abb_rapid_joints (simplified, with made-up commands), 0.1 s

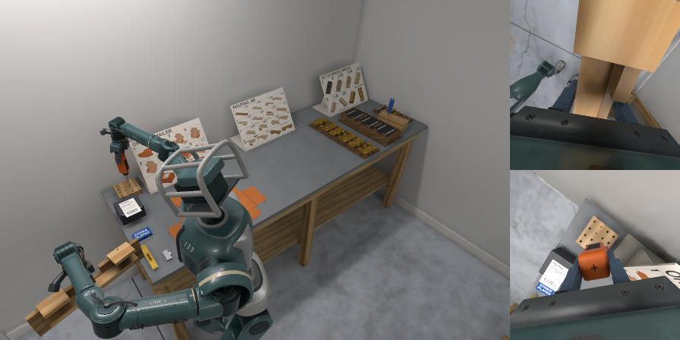R joints 92 77 -72 38 -102 91 160, 383 -752 238, 19 -8 -98, -36 -93 1, 42. L joints 99 3 -97 69 -80 88 -80, 497 -39 195, 0 1 -100, 56 -83 -1, 58. Torso joints 416. Base. Camera 102 766 1278, -21 -74 -64, -96 29 -2
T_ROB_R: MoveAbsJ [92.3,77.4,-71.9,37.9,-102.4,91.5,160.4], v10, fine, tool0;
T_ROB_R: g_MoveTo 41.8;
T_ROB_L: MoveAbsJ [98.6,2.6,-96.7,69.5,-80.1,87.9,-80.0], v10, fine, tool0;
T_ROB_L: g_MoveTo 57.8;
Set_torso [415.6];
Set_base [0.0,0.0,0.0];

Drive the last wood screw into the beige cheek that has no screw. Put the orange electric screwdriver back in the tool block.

T_ROB_R: MoveAbsJ [91.7,77.6,-72.0,38.1,-101.9,91.3,160.6], v30, fine, tool0;
T_ROB_R: g_MoveTo 32.1;
T_ROB_L: MoveAbsJ [98.7,2.8,-96.4,69.6,-79.9,88.0,-80.0], v20, fine, tool0;
T_ROB_L: g_MoveTo 17.8;
Set_base [0.1,0.0,0.0];
